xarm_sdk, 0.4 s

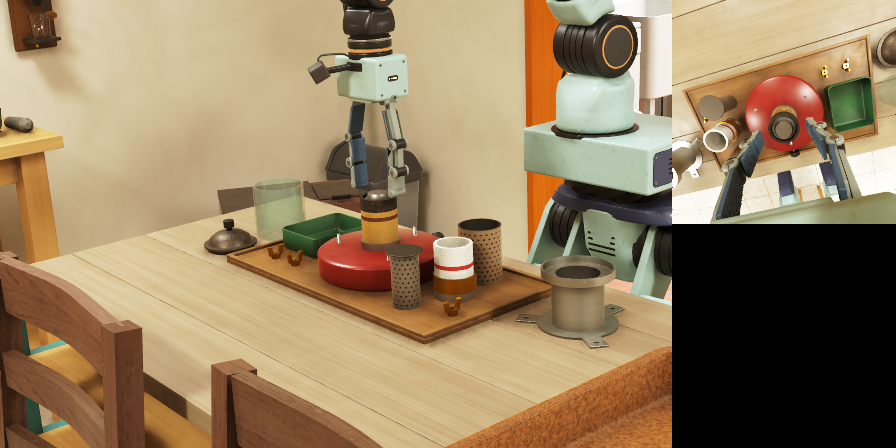R 526 2 153, 1 1 -100, -2 -100 -1, 74. Base. Camera 1494 1187 547, -57 -77 -29, -79 61 -7
arm.set_servo_cartesian([525.9, 2.2, 152.8, -179.7, -0.3, -1.0])
arm.set_gripper_position(454)
base.move(0.0, 0.0, 0.0)

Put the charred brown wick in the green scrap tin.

arm.set_servo_cartesian([526.6, 1.5, 120.4, -179.7, -0.3, -1.0])
base.move(-0.2, 0.1, 0.0)
